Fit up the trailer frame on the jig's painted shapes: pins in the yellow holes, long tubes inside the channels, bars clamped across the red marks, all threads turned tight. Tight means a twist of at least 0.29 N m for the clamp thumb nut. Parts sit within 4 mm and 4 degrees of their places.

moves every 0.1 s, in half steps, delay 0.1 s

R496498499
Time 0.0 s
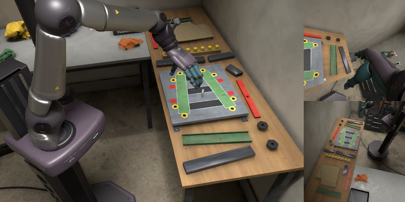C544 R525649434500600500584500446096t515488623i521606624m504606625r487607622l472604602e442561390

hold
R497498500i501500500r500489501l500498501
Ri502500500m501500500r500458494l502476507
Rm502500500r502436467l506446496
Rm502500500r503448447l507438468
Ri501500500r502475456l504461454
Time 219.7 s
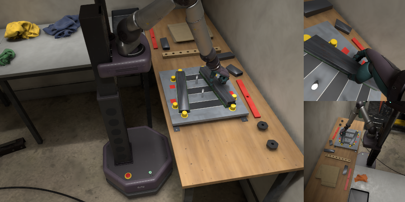C544 R579722510487599497595513529044t515517625i524577625m506577625r490542556l478542551e527587482

hold
hold
R500490500
R503492500
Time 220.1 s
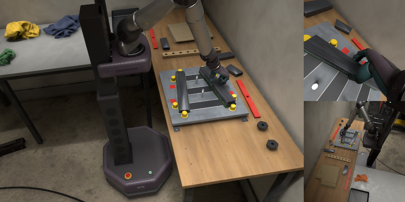C544 R579722510487599497595513529044t515517625i524577625m506577625r490542556l478542551e527587482

R504492501
R506490502
R505490504500500497500
hold
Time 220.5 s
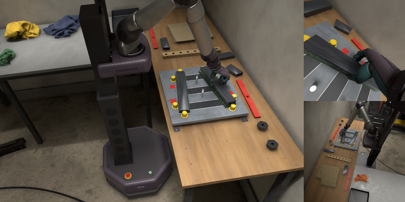C544 R580723510487599497595513529044t515517625i524577625m506577625r490542556l478542551e528588483

R500490500501500493500t503544483m500476492r500501499
R498490499502500491500
R496492499503500490500
R496492499505500488500
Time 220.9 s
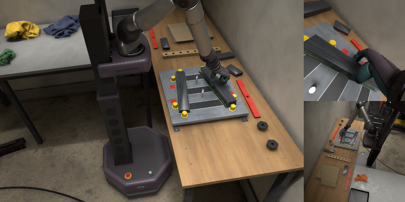C544 R580723510491600497595509529044t515517625i524576625m507577626r490543556l478542551e527589481

R494492500503500487500
R496492499505500488500
R496492502503498490500
R498492499
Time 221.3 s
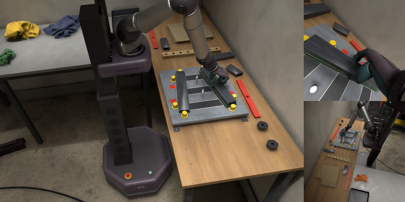C544 R580723510498600500596502528044t515517625i524576625m507577626r490543556l478542551e526591474

R500492500
R502494501501500498500
hold
hold
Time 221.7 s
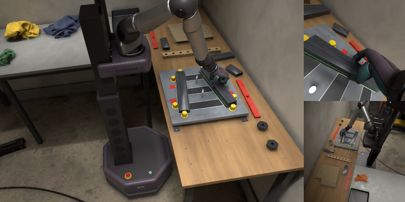C544 R580724510500600500596500529044t515517625i524576625m507576626r490543556l478542551e525593472

hold
R499500502t502526494i498487498m499487497
Rt500503500i500499500m500499500
Rt500498500i500502500m500502500
Rt500497500i500505500m500505501
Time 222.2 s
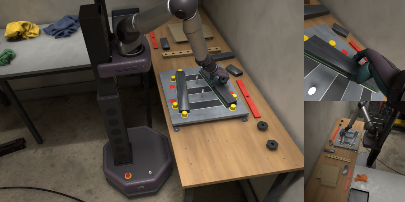C544 R580724510501600500596499529046t515515625i524576626m507576626r490543556l478542551e525594471

Rt500492499i500510500m500509500r500499502l500499502
Rt501492499i500510500m500509500r500498504
Rt500495499i500504499m499504499l500498505
Rt500501500i500499500r500499506l500499503
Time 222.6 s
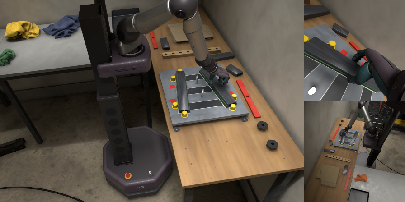C544 R580724510500600501596500529062t515508624i524585626m507584626r490542558l478541553e525594471

Ri500498500
R497498500r500500504l501500502
hold
R497496500t500501500r500500502
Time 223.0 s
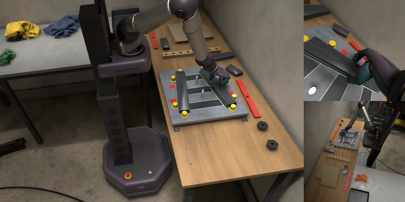C544 R580724510500600500596500529061t515509624i524584625m506585625r490541564l479540556e525594471

Rl500500502
Rr500500502
R497492500l500500502
R499482502
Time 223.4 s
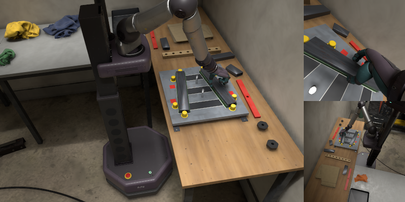C544 R580724510500600501596500529060t515509624i524584625m506585625r490541566l479539559e525594471

R508468512498498499500t500497500i500503500m500502500
R524456533500494497500
R545456561501490496500t500498500i500502500m500502500
R564468585504488493500
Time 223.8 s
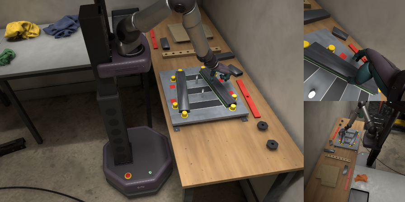C544 R583718513501600500595499531065t515507624i524587626m506586625r490541566l479539559e524590474

R572484597504486493500
R571494596502486491500
R564500585502486491500
R553504573504488493500
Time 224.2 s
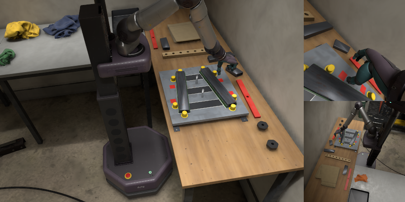C544 R595715529505600502592494538065t515507624i524587626m506587625r490541566l479539559e530590485

R552514569504488493500
R559522578504488493500
R566534586504486493500
R567540588504486493500
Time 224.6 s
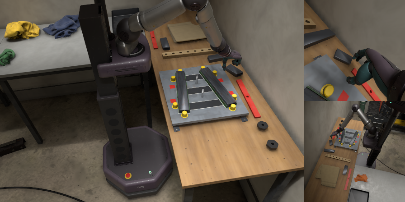C544 R606718543509600504589490545065t515507624i524587626m506587625r490541566l479539559e538596491

R553544573504488493500
R535540548
R516532524
hold
